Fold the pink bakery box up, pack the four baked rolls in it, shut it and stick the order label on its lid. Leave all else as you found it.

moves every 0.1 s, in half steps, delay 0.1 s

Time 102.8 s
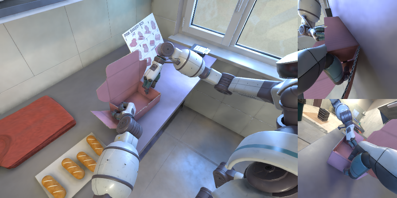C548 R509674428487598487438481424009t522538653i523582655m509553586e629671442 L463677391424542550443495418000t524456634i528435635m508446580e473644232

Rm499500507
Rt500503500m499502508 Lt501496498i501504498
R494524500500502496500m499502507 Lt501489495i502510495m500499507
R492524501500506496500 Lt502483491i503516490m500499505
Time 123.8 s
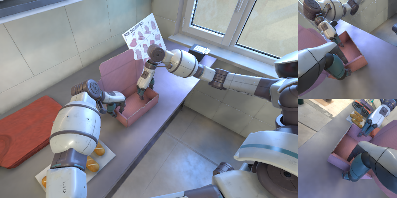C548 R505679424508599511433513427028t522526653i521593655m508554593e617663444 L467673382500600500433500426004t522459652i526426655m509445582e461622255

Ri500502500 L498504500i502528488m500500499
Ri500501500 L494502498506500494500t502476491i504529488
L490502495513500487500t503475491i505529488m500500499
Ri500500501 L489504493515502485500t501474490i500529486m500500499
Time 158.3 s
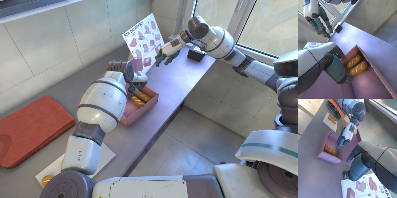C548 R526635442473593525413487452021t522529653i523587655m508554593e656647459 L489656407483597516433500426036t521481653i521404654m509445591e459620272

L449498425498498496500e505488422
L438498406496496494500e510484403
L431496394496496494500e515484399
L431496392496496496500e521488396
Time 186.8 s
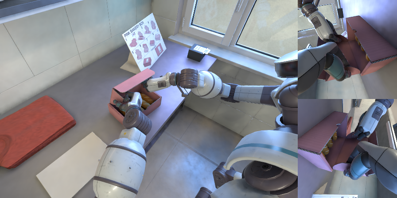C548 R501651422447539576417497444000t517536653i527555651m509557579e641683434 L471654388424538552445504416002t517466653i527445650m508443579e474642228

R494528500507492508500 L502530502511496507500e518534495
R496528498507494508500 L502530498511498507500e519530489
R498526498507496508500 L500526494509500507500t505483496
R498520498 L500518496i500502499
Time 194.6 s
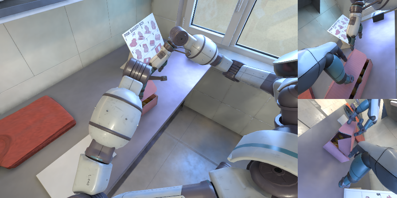C548 R512655445480596520428499431069t521497654i521618655m509554592e637653455 L495643396499600510514510401041t522484653i521400654m509446593e463637266

R407514522483500483500 Li501502500
R406520478491500489500
R408520442
R409520424 Li500501501
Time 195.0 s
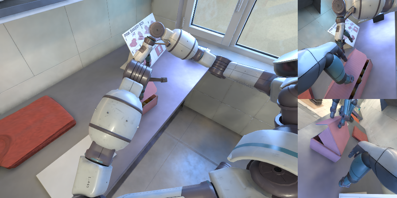C548 R493657450494600504428499430068t521498654i521618655m509554592e612646451 L495644396500599510514510401040t522484653i522401654m509446593e463637265

R408522418
R414524420
R433532426e450508465 L500502500i500502500
R458538437e474518476
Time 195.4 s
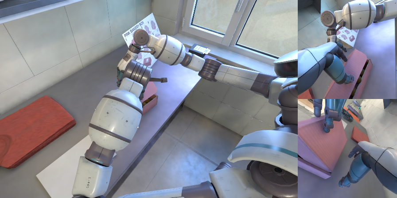C548 R474662433495600504428500430068t521498654i521618655m509554592e596646442 L495644395500599510514510402040t522484653i521401655m509446593e463637265

R486544447e499530484
R503544456
R508534469
R507524480
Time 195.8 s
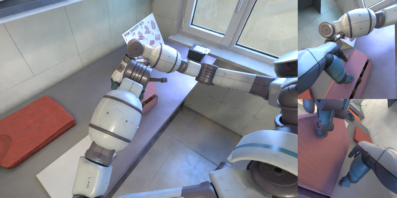C548 R469670422495600505428500431068t521498654i521618655m509554592e593651438 L495644396500599510514510401040t522484653i521401655m509446593e463637265

Li500501499
Rt501499500
R500502498t501504501i500495501m500500499
Rt502510501i501490501m500499496
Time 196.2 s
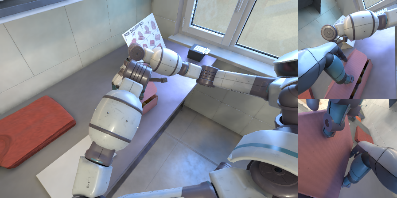C548 R469673419494600505428500431068t520498653i521618655m509554592e594653438 L495644395500599510514510401040t522484653i521401654m509446593e463637265

Rt502514501i501486501 L498506500504502500500t499499500
Rt502512501m500500496 L494520500514506501500
Rt501505500i500497500m500500496 L488534501522508503500t499498500
Rt501498500i500504500m500500496 L482538505526504502500i501500501
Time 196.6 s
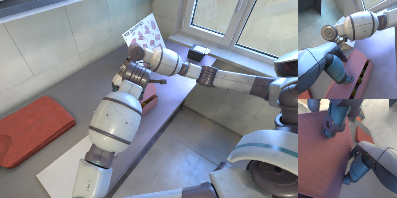C548 R469673419494600505428500431050t521509655i522605656m509554588e594653437 L495645396500599514512514402040t521484653i521402654m509446593e464639262

Rt501494500i500507500m500500496 L481532509522502503500
Rt501493499i500508499m500500496 L487522509514502501500
Rt501494499i500506499m500501498 L494518504
Rt501495499i500505499m500501501 L502520500504500500500
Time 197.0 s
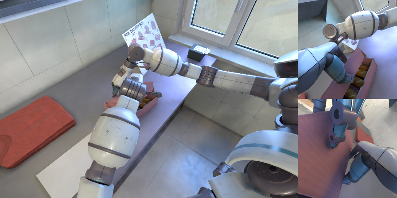C548 R469673419494600505428500431056t521506654i521610656m509554583e594654437 L492651398499596528509528405040t522483653i522401655m509446593e467644252

Rt501496500m500500503 L506524496i500501500
Ri500503500m500500504 L508528493502500500500
Rt501497500m500500504 L508528493
Rm500500504 L508528493498500500500i500502500
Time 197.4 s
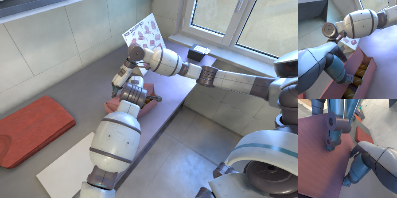C548 R469673419494600505428500431063t520501654i521615655m509554585e594654437 L492654397498595531509531405041t522484653i522400655m509446593e468645250

L506524496494500500500
Rt501499500m500500502
Rt501501500i500498500m500499500 Li500501500
Rt502502500m500500498 Lt499495500i500504500
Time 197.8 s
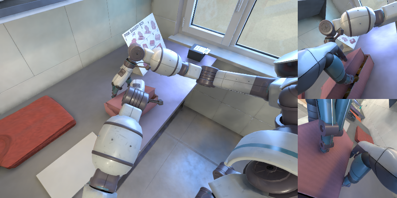C548 R469673419494600505428500431065t520500654i521616655m509554589e594653437 L494658396498595530510530405042t522485653i521400655m509446593e469647248

Rm500500497 Lt500493500i501506500m500500497
Rt502499500i501500500 L502508500494500498500t500495500i501504500m500500498
Rt501498500i500501500 L508510497482500497500t500499500i500501500m500501500
Rm500500501 L516512495470502498500t499502500i500499500m500500502
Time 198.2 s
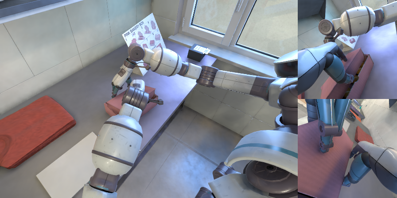C548 R469673419494600505428500431062t520502654i521615655m509554587e594653437 L494658395499596528510528404040t522483654i521399655m509446591e469647249

Ri500502500m500500502 L518516493466502498500t499502500
Rt501499500m500500503 L518520493464502496500t499501500
Rt501498500i500502500m500500505 L518520493468502496500i501501500
L514516493474502498500t499495499i501505500m500500499
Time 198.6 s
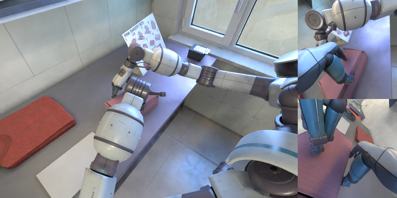C548 R469673419494600505428500431065t521500654i521617655m509554589e594654437 L498662393501600505510505401045t522486654i520396654m509446592e466645259

Rm500500503 L510512493482500499500t500490499i502510500m500500496
Lt500485498i502516499
Lt500504500i501501500m500500502
Li500496500
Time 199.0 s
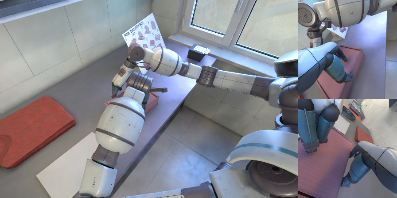C548 R469673419494600505428500431067t521498654i521618655m509554593e594654437 L499663392501600495510495401029t522475652i522405654m509446589e465644265

L500500500500500500500i500492501
Li500491501
Li500493500
L498502502t500501500
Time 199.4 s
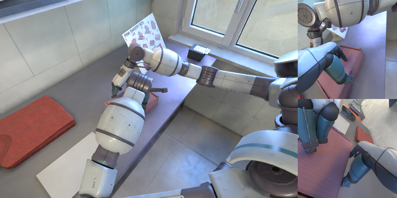C548 R469673419494600505428500431067t521498654i521618655m509554593e594654437 L499663391501600496510495401042t522485653i522399655m509446593e465644265

Li499496500
hold
R496500502 L498504500498500500500
R492498505500500502500 L496506500494500502500i499498500
Li499499500
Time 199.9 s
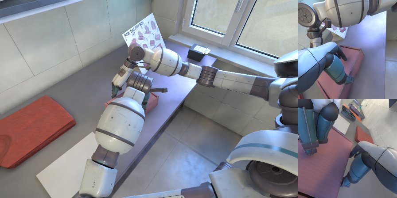C548 R469673419494600505428500431067t521498654i521618655m509554593e594653437 L499663391501600495509495401045t522486653i521396655m509446593e465644265

L496508500
Li499500500
hold
R498498500 L496506498t500498500
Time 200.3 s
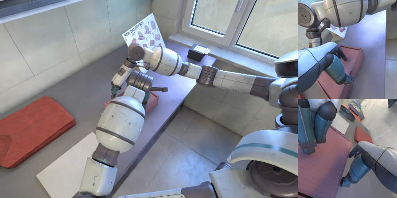C548 R469672419493600505428499431067t521498654i521618655m509554593e594653437 L499663391500600494509494401045t522486653i521396655m509446593e465643266

R496478504t500503500i500496500 L500488496t500495500i500504500
R495450508t500507500i500493500 L499466492t500492500i500508500
R499422514500502500500t500510500i500490500 L491444487500504500500t500490500i501511500
R511410521500506502500t500510500i500490500 L476438476502512502500t500490500i501511500
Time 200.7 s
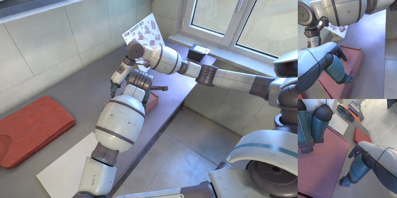C548 R468668420493600505428499431062t521502654i521614655m509554593e592651438 L499660390501600493509493401039t522482653i521400655m509446593e465642267

R545432539499514508500t500510500i500490500 L446454466502520502500t500491500i501511500
R580466557497522512500t500509500i500490500 L419478459504528502500t500491500i501511500
R603494569495526514500t500509500i500489500e627542548 L405494456506534502500t500491500i501511500
R609500573493526515500t500509500i501489500 L403496454506534504500t500491500i501505500
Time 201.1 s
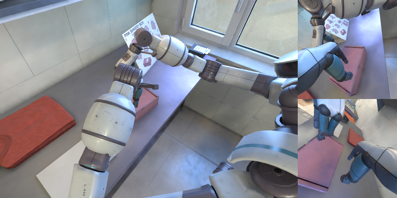C548 R476653428489599506422495438043t521514654i521601655m509554593e601649444 L489650384498600496495496400020t522470653i523414655m509446593e464636257

R611500571493526515500t500509500i501495500 L403494454504534504500t500497500i501505500
R613500569495526516500t500508500i501495500 L403494454504534504500t500497500i500503500e505478458
R613502571495528516500t500504499i501491499m500500499 L401494454506534504500t500496499i500506499m500500499
R611502571493528515500t500499500i500498500m500501500 L403494454506534504500t499500500i500501500m499500500
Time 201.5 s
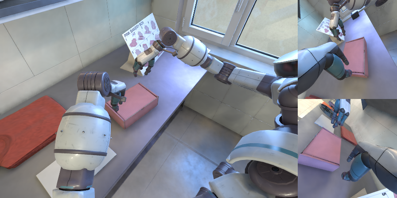C548 R499653443478597505413482455028t521524654i522592655m509554593e631658451 L468649374496600501470500405009t522463653i524421655m509446593e465632245

R611502569493528515500t500501500i499500500 L421496463502528504500t499500500m499500500
R611502571495526514500i499502500m500500501 L440498474502520504500m500500501
R611502571495526514500 L469500486500512502500
R611500569495528514500 L490500495
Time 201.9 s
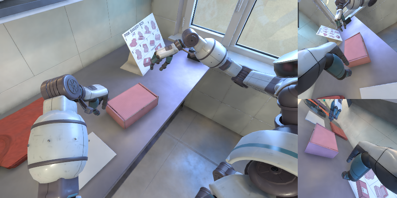C548 R523653458467594507408470474025t521526654i522589655m509555593e662663450 L451648366494600507451503413008t521462653i524423655m508446593e466631241

R611500569495528514500
R611500569495526516500
R609502567495526516500
R607502567495528514500
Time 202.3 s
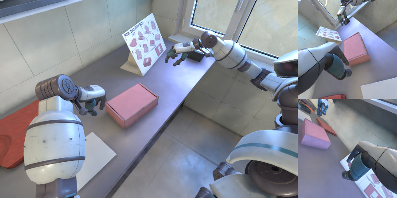C548 R546652472458590511409459494024t521527654i522588655m509554593e691662444 L449648366494600507449503414008t521462653i524423655m508446593e466631241

R600502563497526512500
R596502562497524512500
R598502562495524514500e566526437
R605502565495526514500e549550427
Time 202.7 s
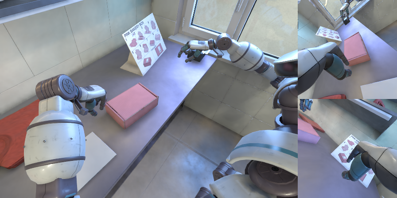C548 R568652486451586517415449512024t521527654i522588655m509554593e715657435 L450648366494600507449503414008t521462653i524423655m508446593e466631241

R609506569495528514500e545546427
R611502569497530514500e542534433
R611502567495530514500e532538436
R609502567495528514500
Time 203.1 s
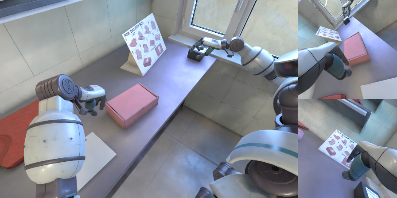C548 R590652500445580524426440530024t521527654i522588655m509554593e725666420 L450648366494600506449503414008t521462653i524423655m508446593e466631241

R609504569495528514500
R609504569495530514500
R605506567497528514500
R596510562497526514500
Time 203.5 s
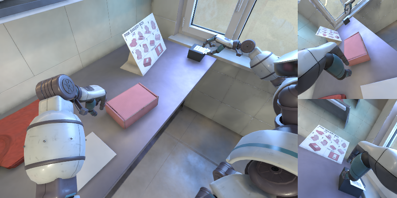C548 R613651515442575532441434547024t521527654i522588655m509554593e729673408 L450648366494600506449503414008t521462653i524423655m508446593e466631241

R571528549497520510500
R534552532498512504500
R507564518500506502500
R495556510
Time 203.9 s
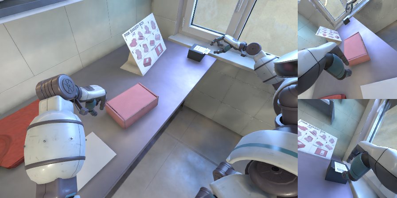C548 R629656525441571539453431555024t521527654i522588655m509554593e728679402 L450648366494600506449502414008t521462653i524423655m508446593e466631241

R492538505
hold
hold
R500500498
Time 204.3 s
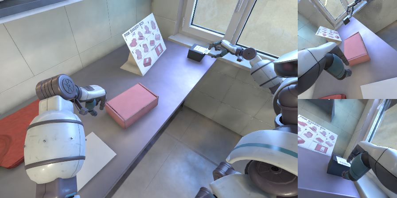C548 R628664527441570539454430555024t521527654i522588655m509554593e726682400 L449648366494600506449502414008t521462653i524423655m508446593e466631241

hold
hold
R481502511t500503500i500499500
R465502522t500506500i501495500
R464502524
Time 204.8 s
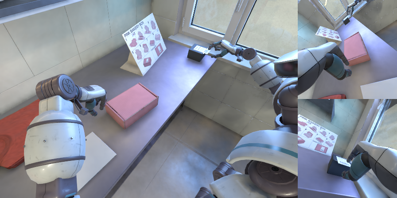C548 R627665528441570539454431555024t521527654i522588655m509554593e725682401 L450648366494600506449502414008t521462653i524423655m508446593e466631242

R473504518t500505500i501495500
R487502509t500505500i500496500
Ri500496500
R500498500t500505500i500496500
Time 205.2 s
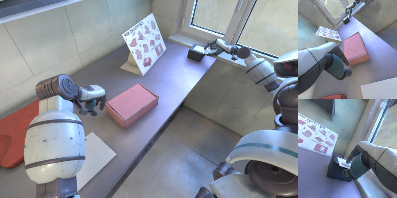C548 R621665532441571539454431556014t522534654i523583655m509554593e722681406 L449648366494600506449502414008t521462653i524423655m508446593e466631242

Rt500505500i501496500
Rt500505500i501496500
Rt499505500i500496500
Rt500505500i500496500
